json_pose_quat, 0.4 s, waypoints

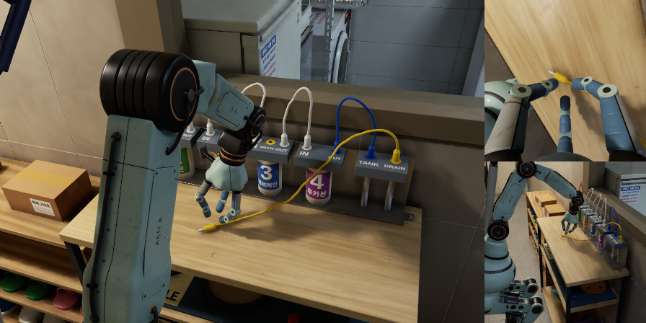R 406 47 49, -17 25 -95, 52 -80 -30, 27, tips 0 -21 147, 19 10 147, -19 11 146. Base. Camera -277 -303 718, 76 31 -57, 34 -94 -5
{"arm": {"position": [0.406, 0.047, 0.049], "rotation": [0.146, -0.947, -0.283, 0.046], "gripper": 0.027, "thumb": [0.000, -0.021, 0.147], "index": [0.019, 0.010, 0.147], "middle": [-0.019, 0.011, 0.146]}, "base": [0.000, 0.000, 0.000]}

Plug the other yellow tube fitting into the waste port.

{"arm": {"position": [0.397, 0.057, 0.021], "rotation": [0.146, -0.931, -0.330, 0.051], "middle": [-0.018, 0.011, 0.146]}}
